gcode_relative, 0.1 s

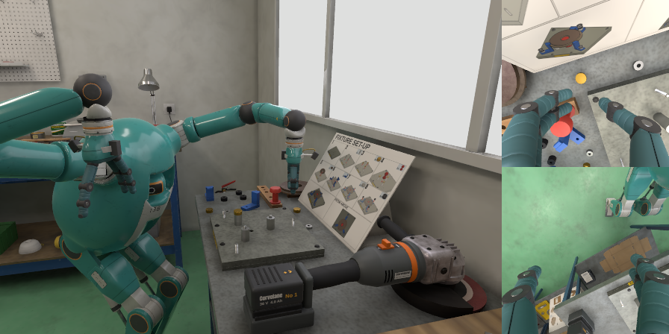R 257 -399 207, 0 0 -100, 0 100 0, 126, tips 0 -75 146, 12 74 147, -12 74 147. L 610 89 96, 0 0 -100, 14 -99 0, 38, tips 0 28 145, 12 -27 147, -12 -27 146. Base. Camera 747 -957 455, -26 93 -26, 96 26 -1

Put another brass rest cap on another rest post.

T2 G91 G1 X3.6 Y4.2 Z-9.9 A0.1 B0.0 C1.0 S37.9
